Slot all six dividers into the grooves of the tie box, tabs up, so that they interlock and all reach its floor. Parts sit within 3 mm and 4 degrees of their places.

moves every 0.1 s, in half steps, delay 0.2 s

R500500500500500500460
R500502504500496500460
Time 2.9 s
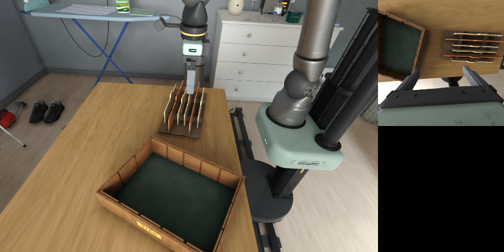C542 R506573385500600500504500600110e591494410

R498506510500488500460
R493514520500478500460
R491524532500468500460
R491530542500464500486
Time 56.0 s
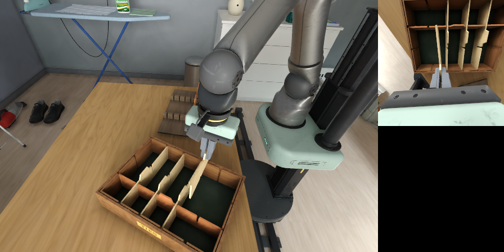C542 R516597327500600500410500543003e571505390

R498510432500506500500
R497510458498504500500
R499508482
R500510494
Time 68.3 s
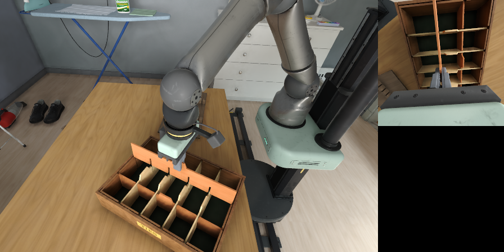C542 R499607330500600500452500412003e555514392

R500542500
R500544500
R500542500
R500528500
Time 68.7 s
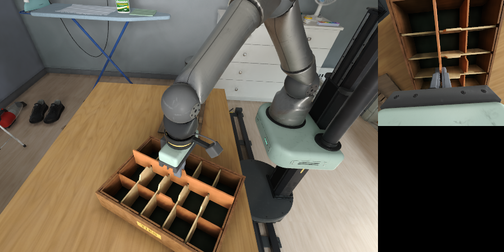C542 R499616330500600500452500412003e552517390

R500518500
hold
hold
hold
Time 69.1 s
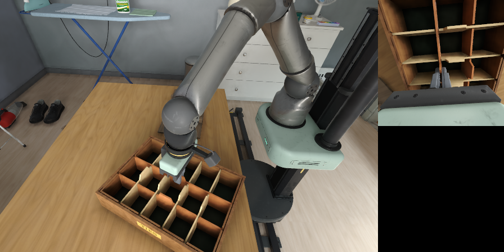C542 R499621330500600500452500412004e551519390

R500502500500500500513
hold
hold
hold
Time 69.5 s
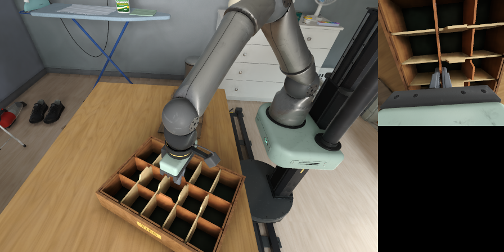C542 R499622330500600500452500412016e551519390

hold
hold
hold
R500484500
R500464500
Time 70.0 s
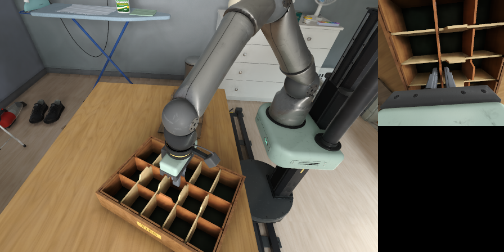C542 R499622330500600500452500412017e551519390

R500442500
R500424500
R500414500
R500418500
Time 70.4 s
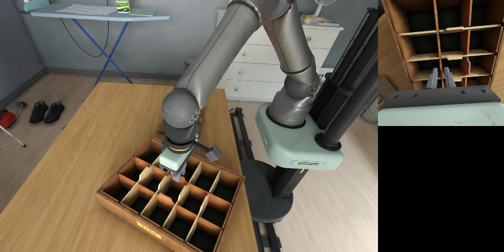C542 R499612330500600500452500412017e555515392

R500436500
R500454500
R500476500
R500488500
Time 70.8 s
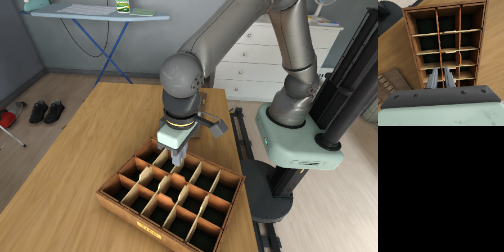C542 R499596330500600500452500412017e558511393

hold
hold
hold
hold
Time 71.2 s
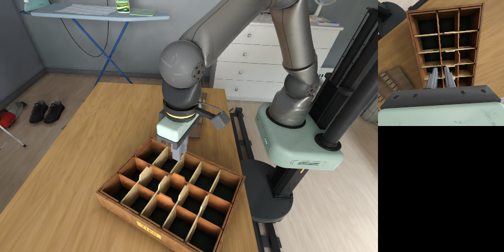C542 R499593330500600500452500412017e559511394

hold
hold
hold
hold
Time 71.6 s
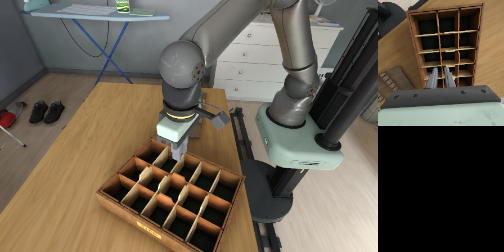C542 R499594330500600500452500412017e559511394

hold
hold
hold
hold
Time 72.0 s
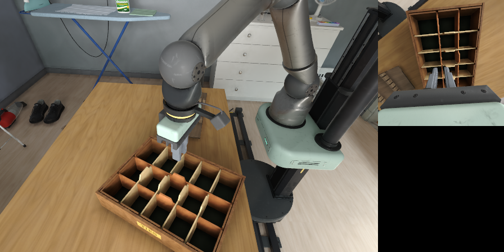C542 R499594330500600500452500412017e559511394

done
